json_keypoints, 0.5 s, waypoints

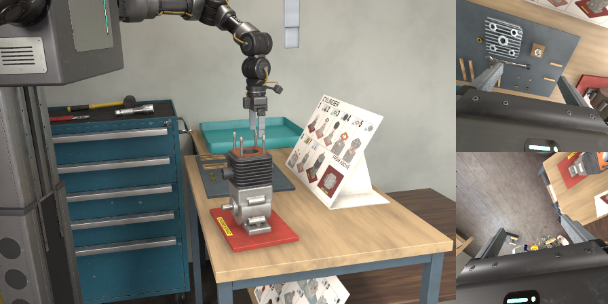R 585 -293 498, 0 0 -100, 0 100 0, 110. L 491 415 177, 0 0 -100, 30 -95 0, 110. Base. Camera 567 -980 518, -12 95 -29, 99 12 -4
{"right": {"points": [585.0, -293.2, 617.5, 585.0, -358.2, 497.5, 585.0, -228.2, 497.6]}, "left": {"points": [491.2, 415.3, 296.7, 510.2, 353.1, 176.8, 471.5, 476.7, 176.5]}, "base": [0.0, 0.0, 0.000]}

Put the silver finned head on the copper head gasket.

{"right": {"points": [585.0, -293.3, 617.5, 585.0, -358.3, 497.4, 585.1, -228.3, 497.5]}, "left": {"points": [486.6, 510.6, 206.7, 504.9, 448.6, 86.7, 469.4, 573.2, 86.8]}, "base": [0.2, 0.0, 0.000]}
